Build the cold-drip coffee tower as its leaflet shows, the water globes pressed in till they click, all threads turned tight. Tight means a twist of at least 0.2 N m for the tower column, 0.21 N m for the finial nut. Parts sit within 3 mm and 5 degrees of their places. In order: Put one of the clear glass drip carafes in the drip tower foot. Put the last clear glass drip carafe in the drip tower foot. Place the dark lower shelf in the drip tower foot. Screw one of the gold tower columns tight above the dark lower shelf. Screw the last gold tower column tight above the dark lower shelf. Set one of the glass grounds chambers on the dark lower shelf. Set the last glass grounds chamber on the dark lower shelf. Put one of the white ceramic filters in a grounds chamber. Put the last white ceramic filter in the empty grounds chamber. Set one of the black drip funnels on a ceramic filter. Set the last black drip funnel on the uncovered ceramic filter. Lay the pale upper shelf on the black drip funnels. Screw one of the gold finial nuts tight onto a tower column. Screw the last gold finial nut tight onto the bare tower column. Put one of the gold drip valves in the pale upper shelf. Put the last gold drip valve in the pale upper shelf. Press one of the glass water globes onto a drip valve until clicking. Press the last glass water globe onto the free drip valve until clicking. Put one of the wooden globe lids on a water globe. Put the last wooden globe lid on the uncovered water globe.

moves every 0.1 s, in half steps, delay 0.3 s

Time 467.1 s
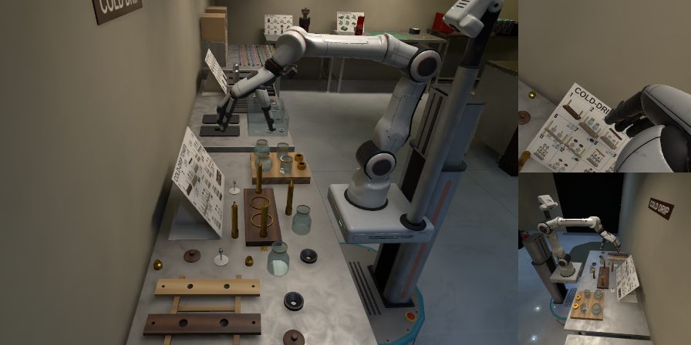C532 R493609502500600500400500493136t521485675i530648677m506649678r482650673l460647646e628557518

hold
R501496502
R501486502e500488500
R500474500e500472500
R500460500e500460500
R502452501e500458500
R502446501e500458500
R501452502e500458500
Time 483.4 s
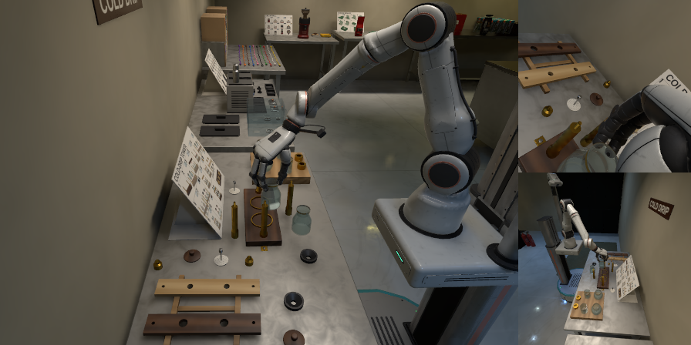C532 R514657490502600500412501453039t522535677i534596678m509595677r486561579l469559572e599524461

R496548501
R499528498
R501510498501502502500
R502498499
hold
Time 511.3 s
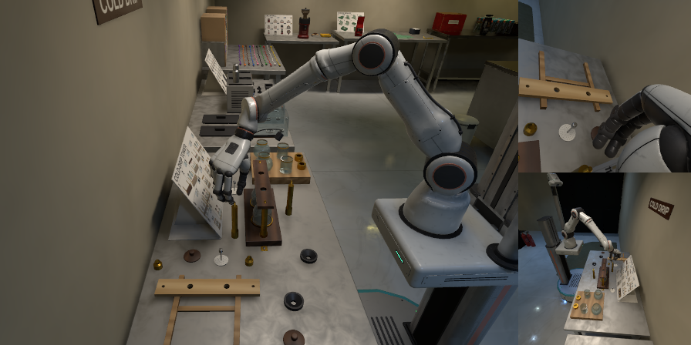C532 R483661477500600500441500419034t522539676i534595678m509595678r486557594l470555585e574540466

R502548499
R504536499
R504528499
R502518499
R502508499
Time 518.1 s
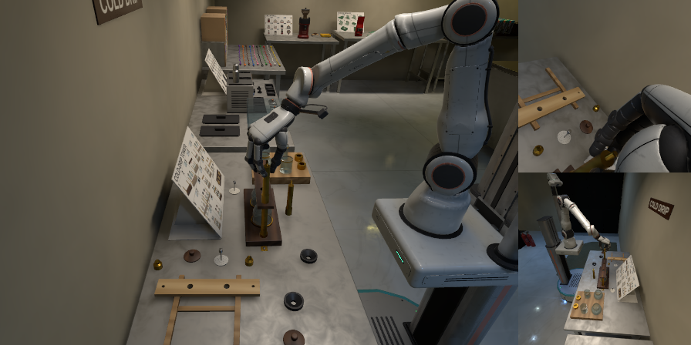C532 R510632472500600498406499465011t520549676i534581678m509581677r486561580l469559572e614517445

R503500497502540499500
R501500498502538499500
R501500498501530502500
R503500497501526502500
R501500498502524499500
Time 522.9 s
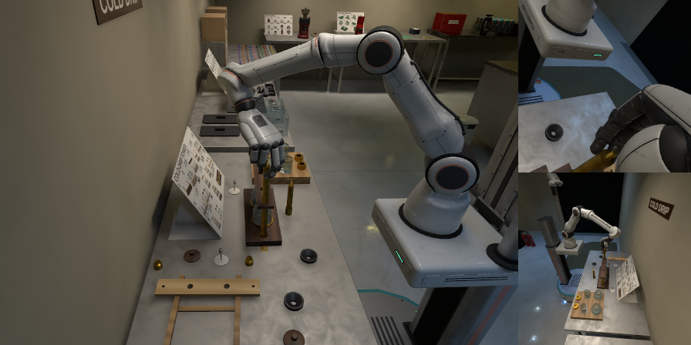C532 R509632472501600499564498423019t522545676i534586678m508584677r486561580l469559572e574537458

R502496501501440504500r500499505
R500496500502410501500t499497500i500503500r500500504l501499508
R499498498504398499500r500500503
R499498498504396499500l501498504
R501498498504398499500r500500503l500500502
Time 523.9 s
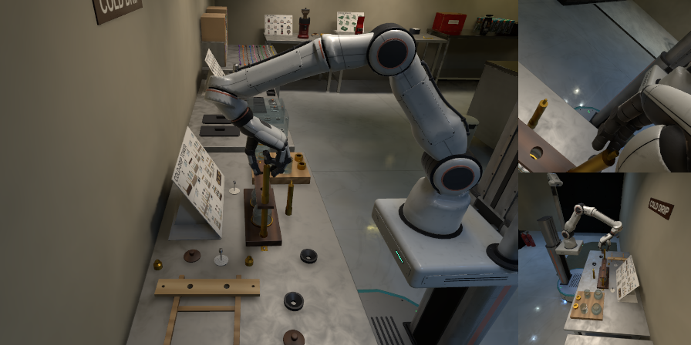C532 R509632472499600499596501528031t521540676i534593678m508592678r486557591l469555584e575533444

R503496497502398501500
R506496498502396501500
R506496498502398501500
R506496498501400502500
R506496500501400502500
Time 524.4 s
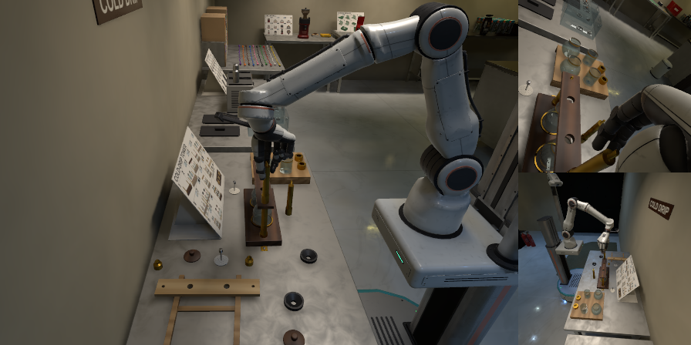C532 R509632471501600499532501595031t521540676i534593678m508592678r486557594l470555585e595521437

R506496500501410504500
R504496501501432504500
R502498501499450504500
R502498501499458502500
R504498501499458502500
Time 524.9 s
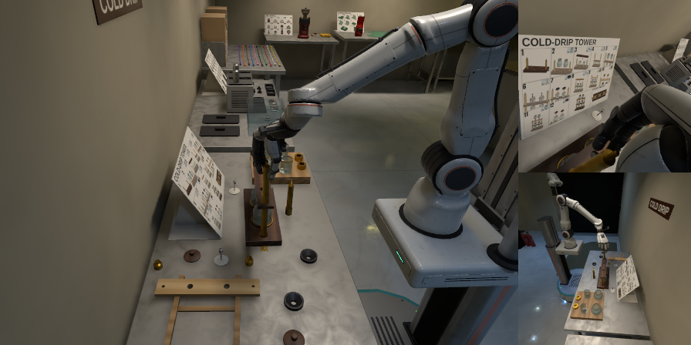C532 R510632471502600500443501582031t521540676i534593678m508592678r486557594l470555585e620515437

R502498501501462502500
R501496502501468502500
R502496501499472502500
R502498501498476501500
R502500501498476501500
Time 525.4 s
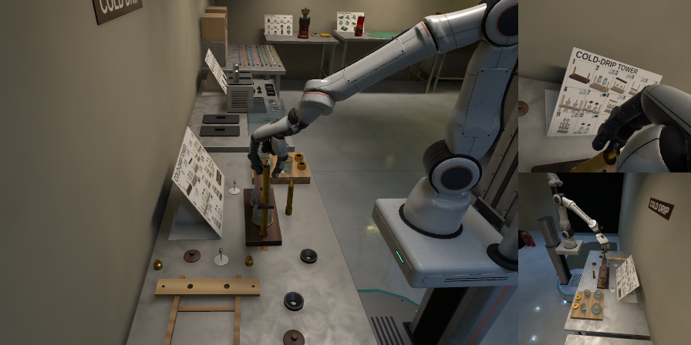C532 R510632471501600500414501551031t521540676i534593678m508592678r486557594l470555585e627515437

R501500502500474500500
R501498502501474502500
R502498501498474501500
R502498501498472501500
R501500502498468501500
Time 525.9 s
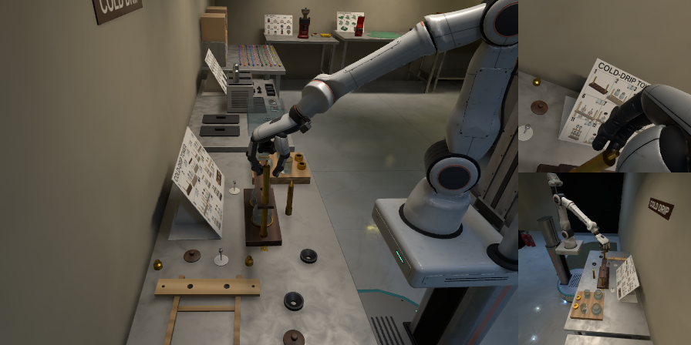C532 R510632471501600501404501529031t521540676i534593678m508592678r486557594l470555585e627515437

R501500502500466500500
R501500502500466500500
R501498502498466501500
R502500501498466501500
R502500501498454501500
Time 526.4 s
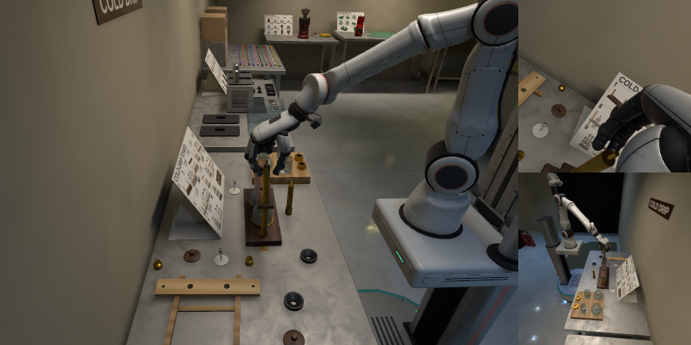C532 R510632472501600501400501501031t521540676i534593678m508592678r486557594l470555585e624515439

R502500501500436500500
R499500502499424498500t500502500i500498500m500499500
R499500502499414498500t500503499m500498499r500500499
R501502504497410497500t500501500m500499500r499500500
R503502503497442497500t500503499i500498499m500498499r500500499
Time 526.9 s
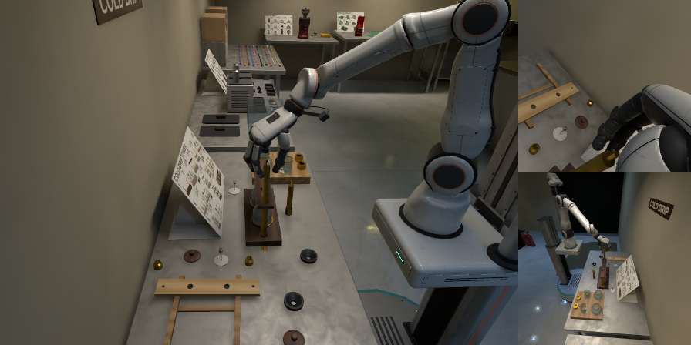C532 R510632472499600501409500459031t521540676i534593678m508592678r486557594l470555585e616516444

R503502503497480497500t501508499i499496499m500495499r500500496l500501497
Rt500502501i500496500m500496500r500500501l501500500
R502500499499500498500t500501501m500497501r500500501l500500501
Rt499500501i501498501m500497501
R502498499t500504500i500497500
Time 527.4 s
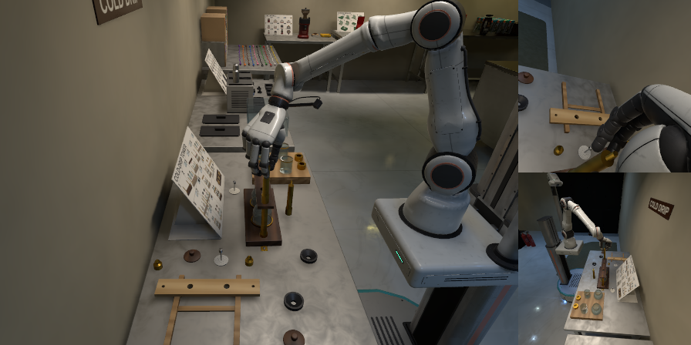C532 R510632472499600500446500416023t522545675i533589677m508589677r486557593l470556584e601521454

Rt501509498i499496499m500496498r500500499l500500499
Rt502519494i498491497m500491496r500500496l501500496
Rt501511496i499495498m500494497
Rt500508498r500500496l502501496
R501498498500522500500t501514496i499493498m500491497r500500496l501501496
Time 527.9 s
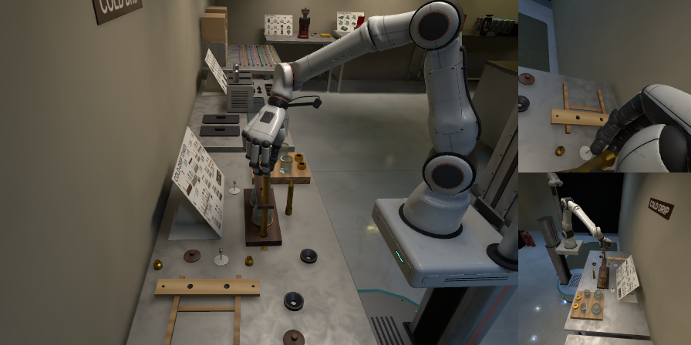C532 R510632472500600500446500416015t522549676i534585678m508585678r486557594l469556585e601521454

R503498497500564500500t502521493i498490497m499488495r500500496
R503498497501588502500t502524492i498489497r500501496l500501497
R503498497502586501500t503527490i498488496m499487494r500501496l500501497
R503498497502578501500t503532487i498485494m500484493r500501496l500501497
R503498497503562503500r499501496l500501497
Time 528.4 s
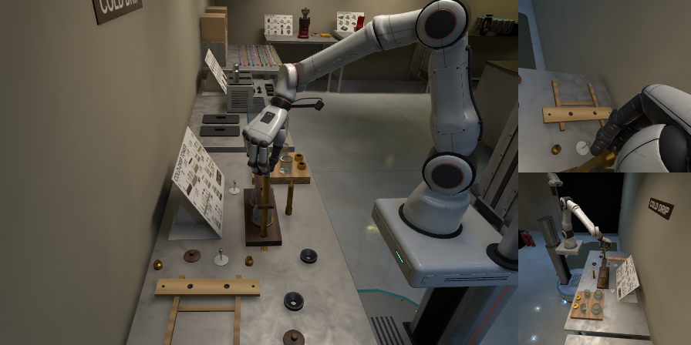C532 R510632472501600499429500429012t522550676i533583677m509584678r486557587l470557578e606519451

R503498497503546503500t503532487i497484494m499483492l500501497
R501498498502536501500r499502498
R501498498500534500500
R501498498502534499500
R501498498502534499500r500502499l500501499
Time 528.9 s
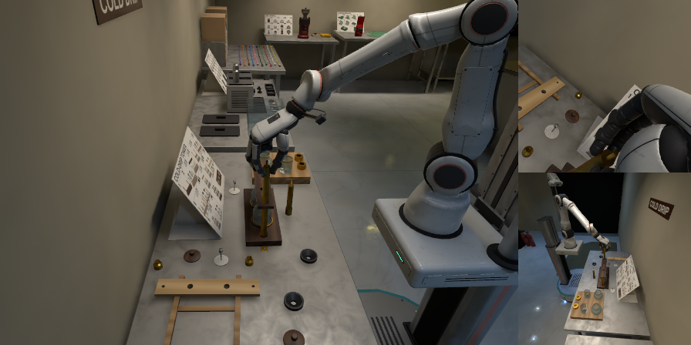C532 R510632472500600500401500487010t522551676i534582677m509584678r486558581l469558574e621515440

R501498498502530499500
R502498499502528499500
R502498499500526500500
R501498498500526500500
R501498498502526499500
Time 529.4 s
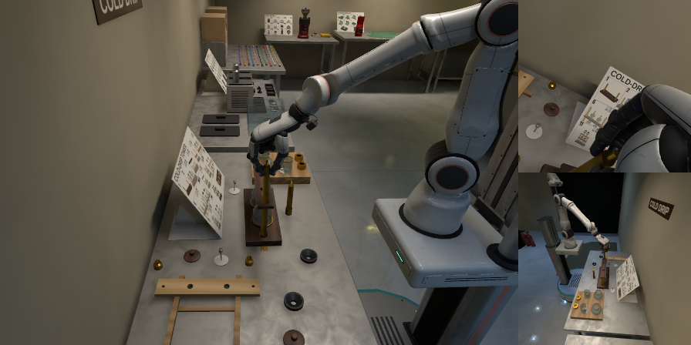C532 R510632471500600500402501518010t521551676i534582677m508584678r486561580l469560572e626515437

R501498498502526499500
R502498499502524499500
R502498499502526499500
R501498498499532498500
R500498500499540498500
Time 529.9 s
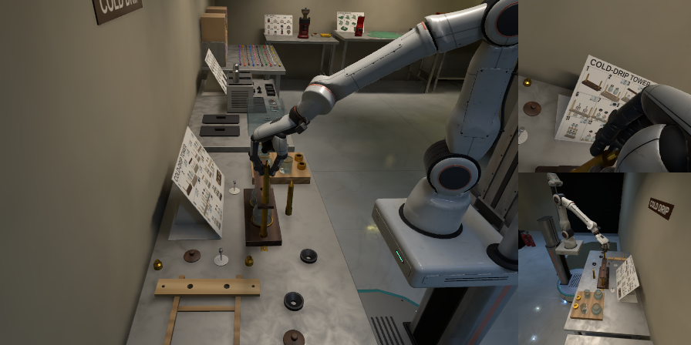C532 R510632471500600499409500542010t521552676i534582677m507584678r486561580l469560572e627515437

R500498500502542499500
R499498498502544499500
R499498498502550499500
R500498500499570498500
R498498501499588498500
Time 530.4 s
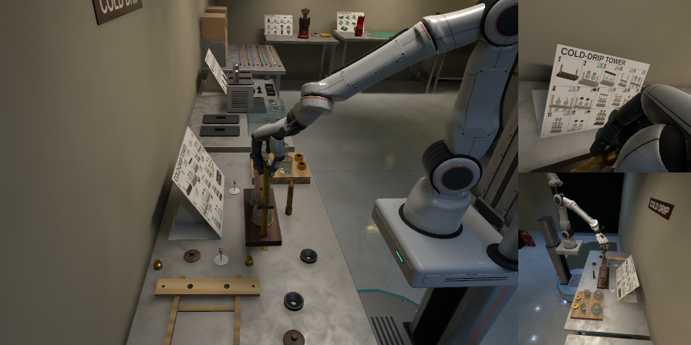C532 R510632471500600499427500568010t521552676i534582677m507584678r486561580l469560572e625515437

R498498501499598498500
R498498501499602498500
R498498501499604496500
R498498501499604496500
R501498502497602497500
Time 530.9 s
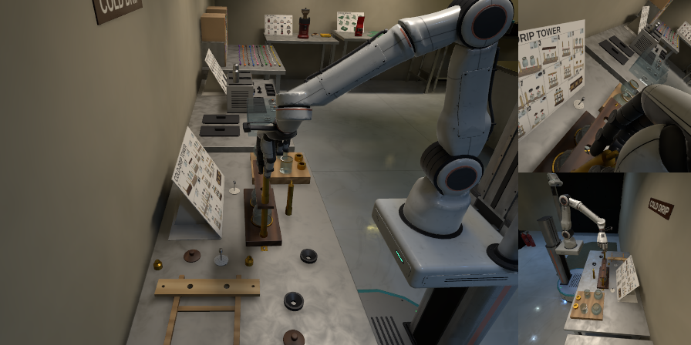C532 R509632471498600500487500599010t521551676i534582677m507583678r486561580l469560572e609517437

R501498502498604499500
R501500502498602499500
R502498501496602499500
R502498501496604499500
R502500501496604501500
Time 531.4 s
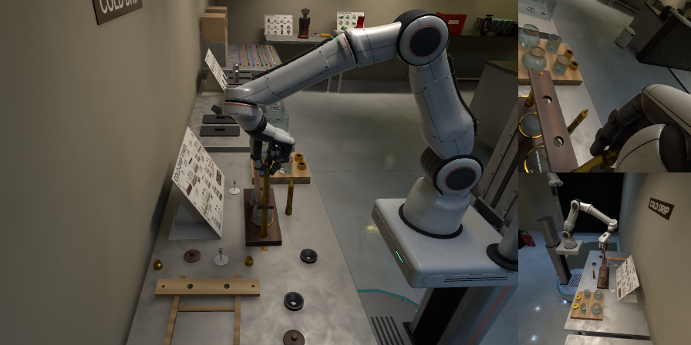C532 R509632472499600501575500566010t521552676i534582677m507584678r486561580l469560572e583527439

R502498501496600501500
R504498501496602501500
R504498501497602503500
R504498501497590503500t501523492i498489496m500488495
R504498499497554503500t500507498i499497499m500496499
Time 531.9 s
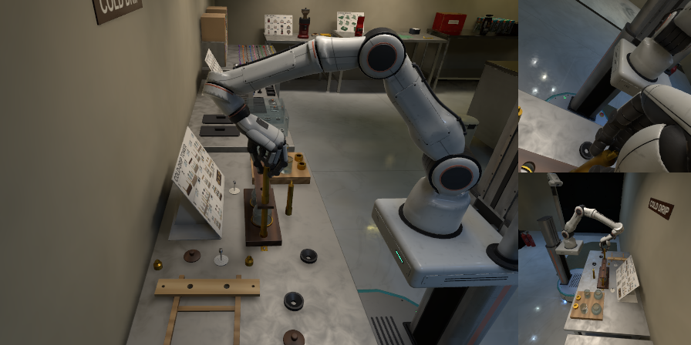C532 R509632473500600501597500476010t522552676i534582677m507583677r486561580l469560572e571537451

R502498499499518502500t500499500i500501500m500501500
R501498498t500499500i500502500m500501500
Rt500499500i500502500m500502500
R502498499499498502500t500498500i500502500m500502500
Rt500493500i500506500m500507500r500499502l500499502
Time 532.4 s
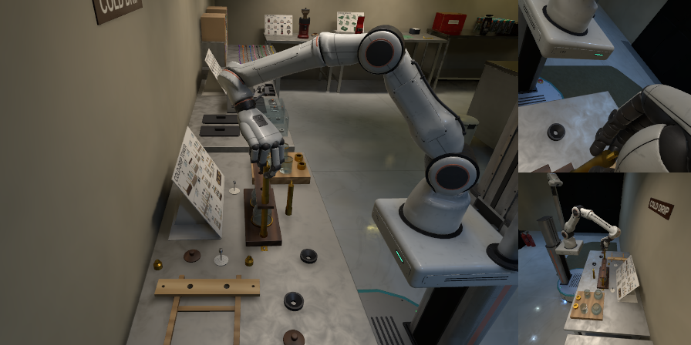C532 R509632473501600501564500423012t521550676i534583677m507584678r486561580l469560572e574536458

Rt500492500i500508500m501507500r500496505l500499504
Rm501504500r500497509l501497508
Ri500502500m501501500r500500506l501498505
Rr500500504l502496505
Rr500500503l501498504
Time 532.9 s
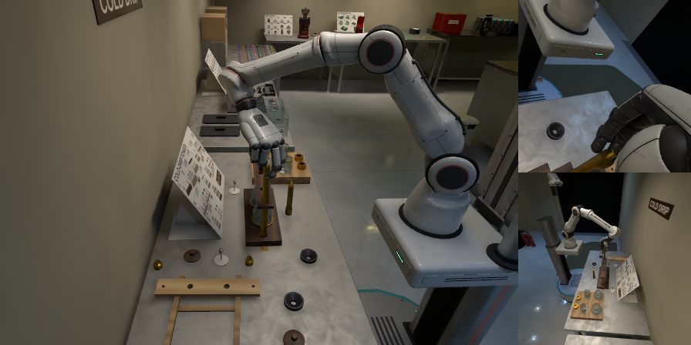C532 R509632473500600500564500423025t522543676i534590677m508591678r486559582l468559574e575536458

hold
Rr500500503
Rr500500503l500500502
R502498499500490500500i500501501m500501500l500501502
R501498498500454500500r500499502
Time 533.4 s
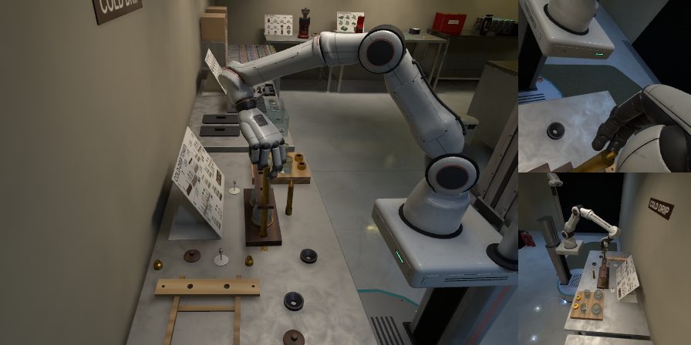C532 R509632473500600500564500423030t522541676i534592677m509592678r486558590l470555582e575536458

R501500498500416500500
R499500496502400499500
R499500496504398499500l501500500
R501498496504398499500
R503498495503398497500
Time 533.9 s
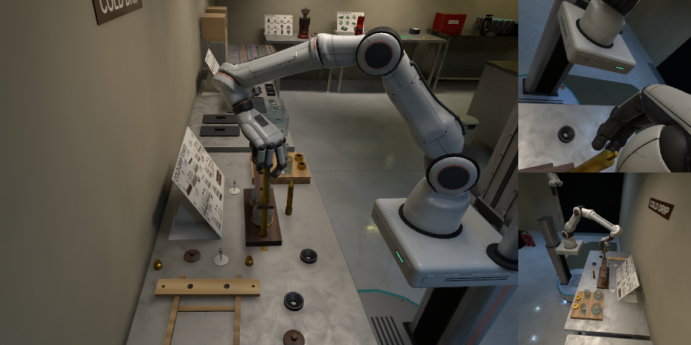C532 R509632473499600499586500448031t522541676i534593678m509593678r486557594l469556584e572537455

R501498496503396497500
R501498498504396499500
R503498497502396499500
R503496497502398499500
R503496497502398501500
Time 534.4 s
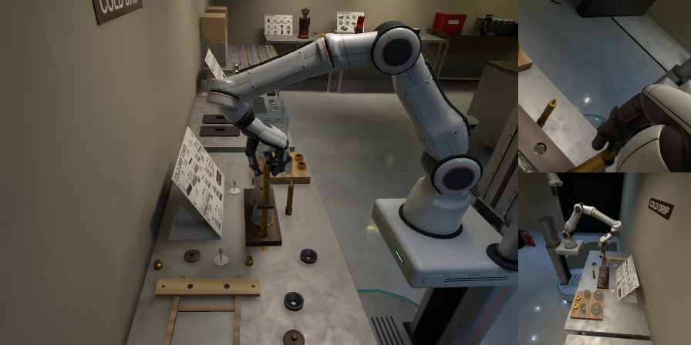C532 R509632472500600499591501541031t522540676i534593678m509593678r486557594l470556584e577532443

R506498498502398501500
R506498498502398501500
R506496498501398502500
R506496498501400502500
R506498500501406504500
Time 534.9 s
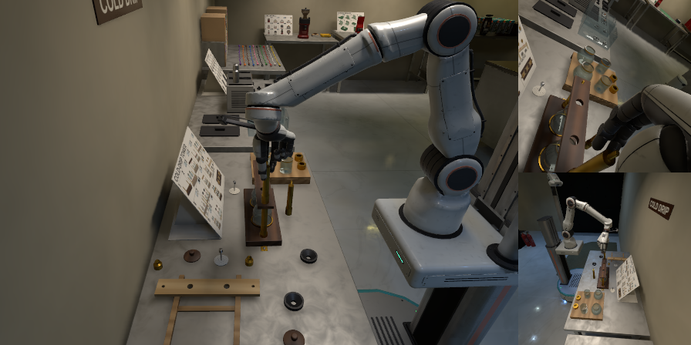C532 R509633471501600499518500598031t522540676i534593678m509593678r486557594l470556584e599520437

R504498501499426504500
R504496501499446502500
R504496499499456502500
R504498501499458502500
R502498501499460502500
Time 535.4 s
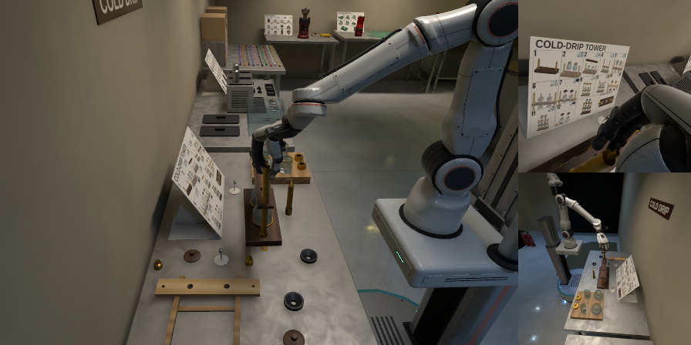C532 R510633471501600500436501577031t522540676i534593678m509593678r486557594l470556584e622515437

R501498502499468502500
R501498502501474502500
R502498501501474502500
R503498503499474502500
R503498503498476501500
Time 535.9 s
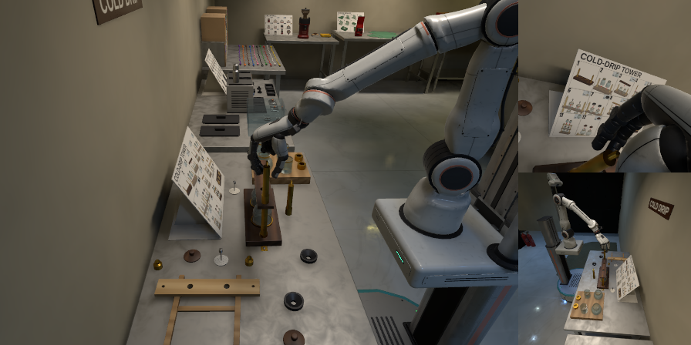C532 R510632471501600500412501548031t522540676i534593678m509593678r486557594l470556584e627515437

R501500502498476501500
R500500500498474501500
R502500501500472500500
R502498501500470500500
R501498502498468501500
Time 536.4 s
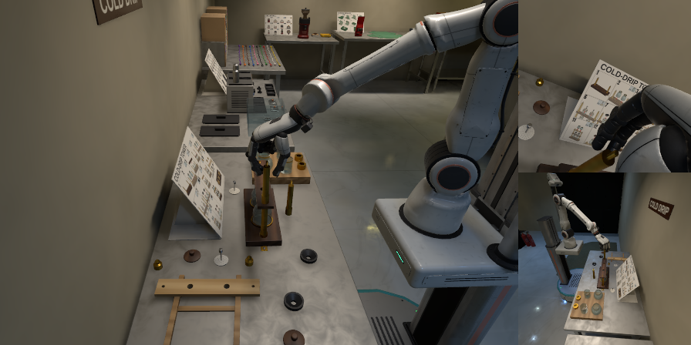C532 R510632471501600500403500526031t522540676i534593678m509593678r486557594l470556584e626515437

R501500502498466501500
R501500502498464501500
R501500502500464500500
R501498502500458500500
R502500501498442501500
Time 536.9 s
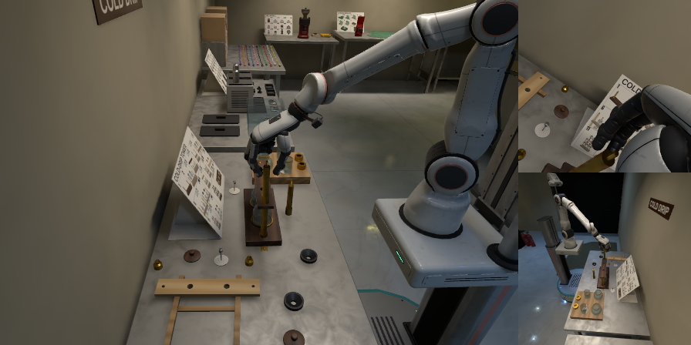C532 R510632472500600500400500497031t522540676i534593678m509593678r486557594l470556584e623515439

R501500502498428501500i500498500m500499500
R501502504499416498500i500498499
R501500504499408496500t500506499i499495499m500497499r500501498l500500498
R501502504497432497500t500502501i500499500m500498500r500501500l500499500
R501502502497470497500t500504499i499497499m500498499r500500499l500500499
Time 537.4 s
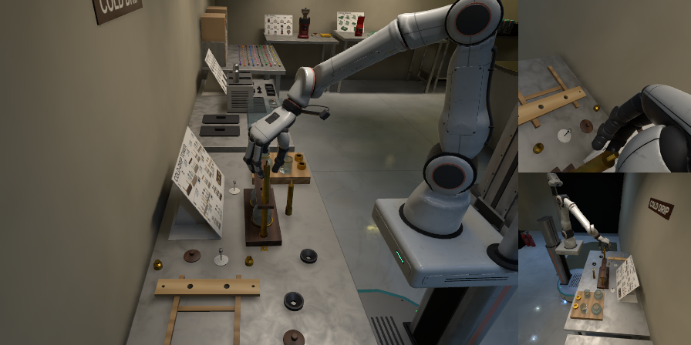C532 R510632472499600501414500450031t522540676i534592678m509593678r486557594l470556584e613517446

Rt500497501i500501501m500501501r500500501l500500501
Rt500503500i500496500m500496500
hold
Rt500504500i500495500m500495500
Rt500504500m500496500
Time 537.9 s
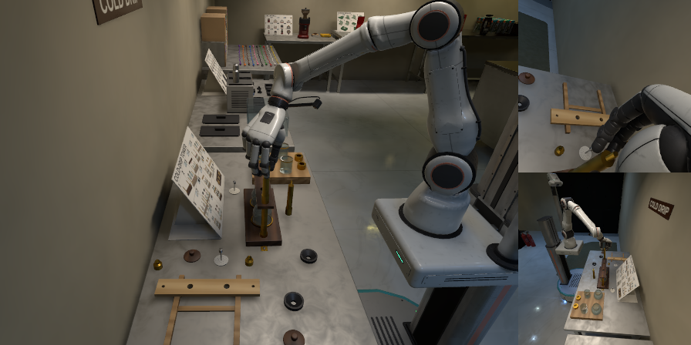C532 R510632472500600500447500416024t522544676i533588677m509590677r486557593l470555584e601521454

Rt500506499i500497499m500497499r500500499
Rt501517495i499492497m500492497r500500496l501501497
R502498501500502500500t501517494i499492497m500492496l501501496
R502498499500530500500t502523491i498489496m500489495r500500496
R503498497500572500500t503525491i497488496m499488494r500500496l501501496
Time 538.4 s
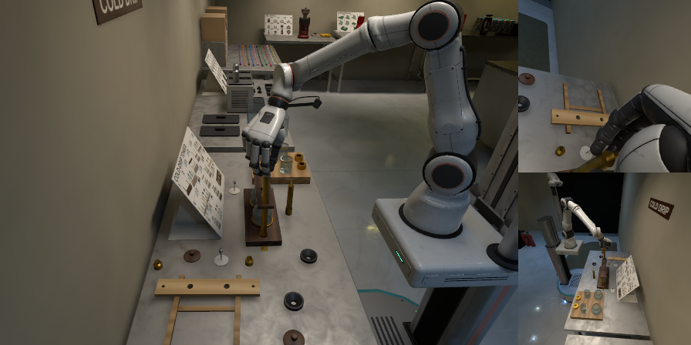C532 R510632472500600500446500416015t522548676i534584678m509585678r486557594l469556584e601521454

R503498497501588502500t503527489i497487495m499487494r500500496
R503496497502584501500t503530488i497486494m499486493r500501496l501501497
R503496497502576501500r499501496l500501497
R501496498503558503500t503530488i497484494m499484493r499501496l500501497
R501496498503544503500r499501496l500501497
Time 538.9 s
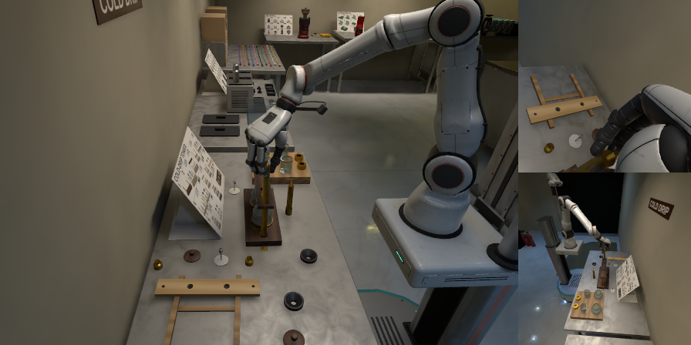C532 R510633472501600499416500445011t522551675i533583677m508584677r486557587l470557578e610517448

R501496498502536501500r500501497l500501497
R501498498502534499500
R501498498502534499500r500502498
R502498499502534499500
R502498499502530501500
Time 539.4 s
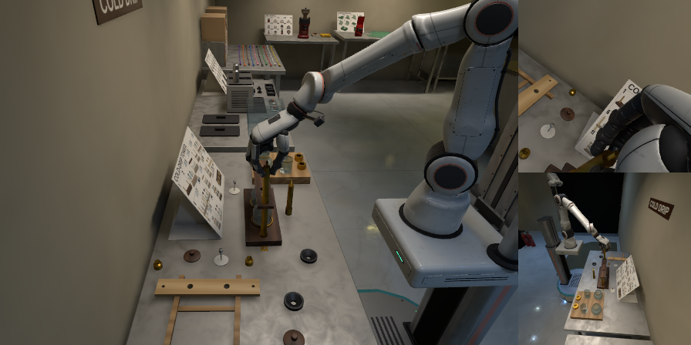C532 R510633472500600499400500495010t522551675i533582677m508584677r486559581l469559574e622515439

R502498499502526501500
R502498499500524500500
R502498499499526498500
R502498499500526500500
R501498498502526499500
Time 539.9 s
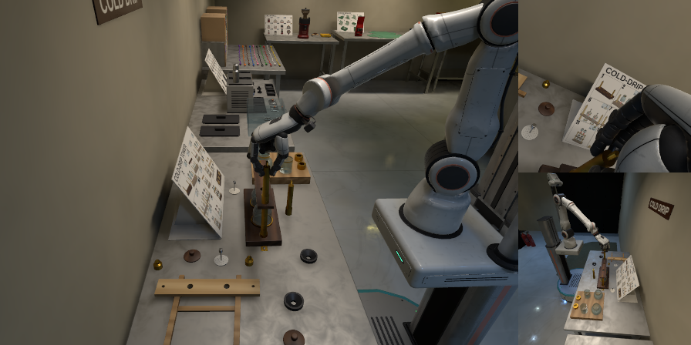C532 R510633471500600500403500524010t522551675i533582677m508584677r486560580l469559573e626515437

R501498498502526499500
R502498499500528500500
R502498499499534498500
R502498499499540498500
R502498499500542500500
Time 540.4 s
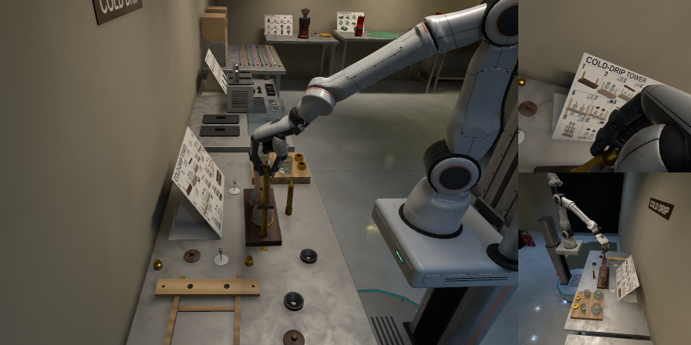C532 R510633471500600500411500546010t521551675i533582677m508584677r486560580l469559573e627515437

R500498500502542499500
R499498498501552498500
R499498498499574498500
R500498500499592498500
R500498500499600498500
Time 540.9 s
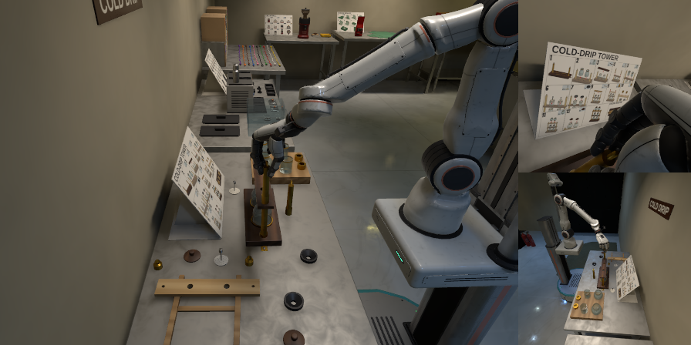C532 R510633471499600500433500574010t522551675i533582677m508584677r486560580l469559573e624515437

R498498501499602498500
R500498500499604498500
R500498500497604497500
R501498502495602497500
R501498502496602499500
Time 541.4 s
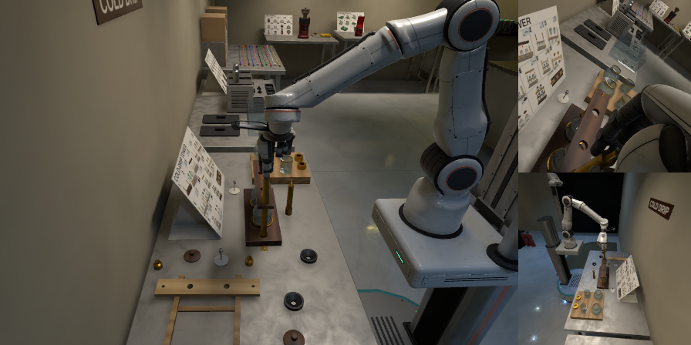C532 R509633471499600501509500600010t522551675i533582677m508583677r486560580l469559573e603519437

R500498500498604499500
R502498501498604499500
R502498501496602499500
R502498501494604502500
R502498501495602504500
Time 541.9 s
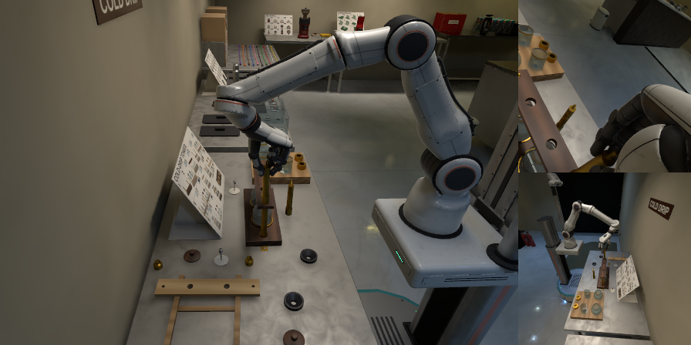C532 R509632472499600502587500549010t522551675i533582677m508584677r486560580l469559573e578530441

R504498501497602503500
R504498499496602501500
R502498499495590504500t501520493i498490497m500490496
R502498499495552504500t500505498i500498499m500498499
Rt500499500i500501500m500501500
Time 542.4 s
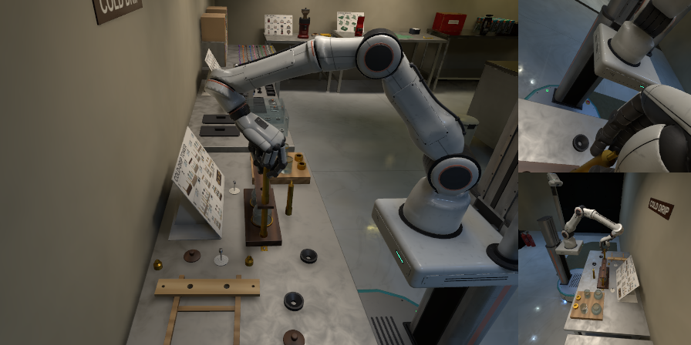C532 R509632473501600502590500456010t522551675i533582677m508583677r486560580l469559573e571538453

R501498498t500499500i500502500m500501500
Rt500498500i500502500m500502500
Rt500498500i500502500m500502500
Rt500494500i500506500m500507500r500499502l500499502
Rt500493500i500508500m501506500r500496505l500499504
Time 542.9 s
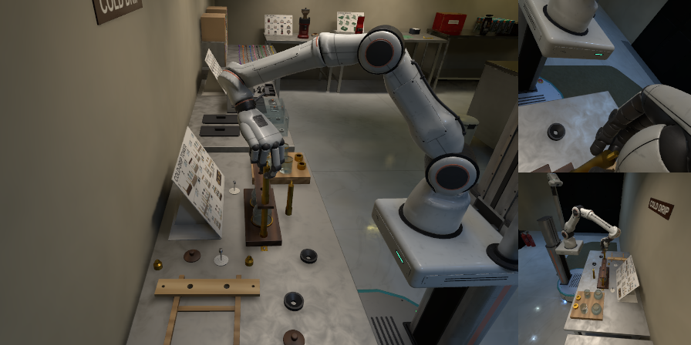C532 R509632473501600500564500423014t522549676i534584677m508585677r486560580l469559573e574536458

Rt500495501i500506501r500498508l500498505
Rt500497501r500499505l501498508
Rr500500504l501498506
Ri500499500r500500503l501499505
Rm500500501r500500503
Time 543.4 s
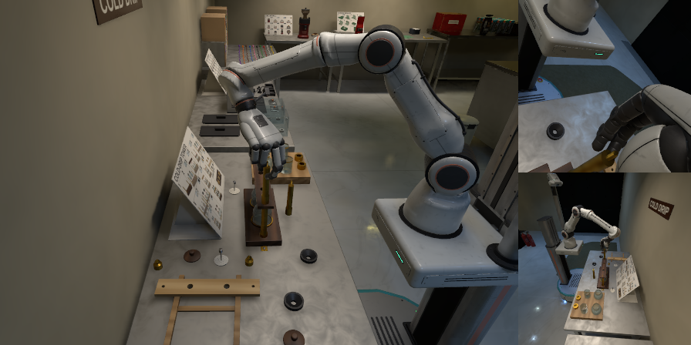C532 R509632473500600500564500423029t521542676i534592678m508592677r486557585l469558576e575536458

Rr500500503l501500502
Rr500500503
R502498499500488500500i500501500r500500503
R502498499501450502500
R499500498502414501500
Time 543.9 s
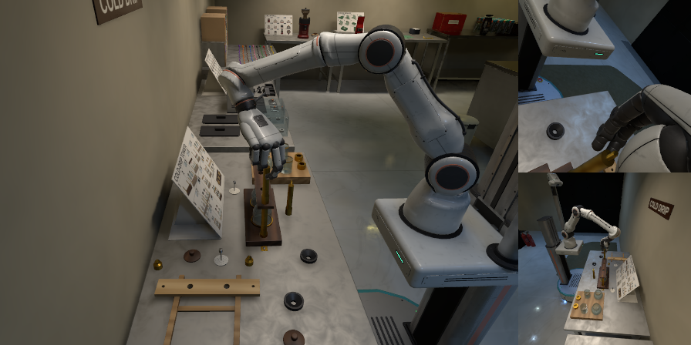C532 R509632473500600500564500423030t521541677i534592678m509592678r486557591l470556584e575536458

R499500496502398499500
R499500496503396497500
R501498496503396497500
R501498496504398499500
R501498496504396499500
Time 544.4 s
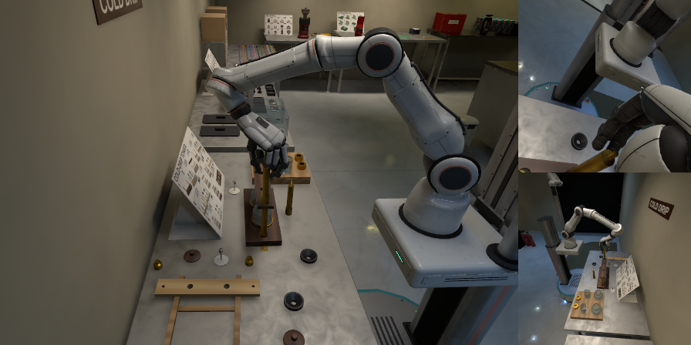C532 R509632472499600499597501476031t521541677i534593678m508592678r486557593l470556584e572537453

R503498497504396499500
R503496497504398499500
R503496497502398499500
R503496497502396499500
R505498496502396501500
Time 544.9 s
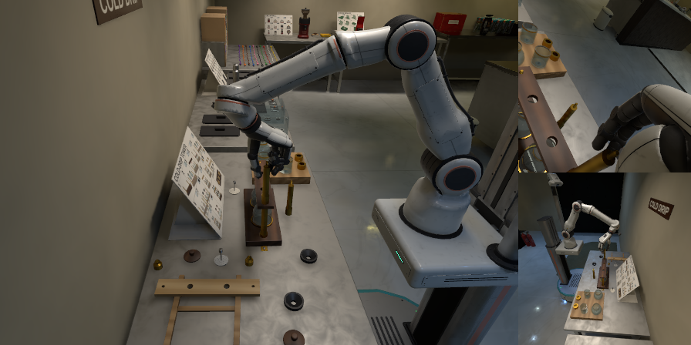C532 R509633472500600499575501567031t521541677i534593678m508592678r486557593l470556584e580529441

R506496498501398502500
R506496498501400502500
R506498500501402502500
R506498498501408504500
R504496501501426504500
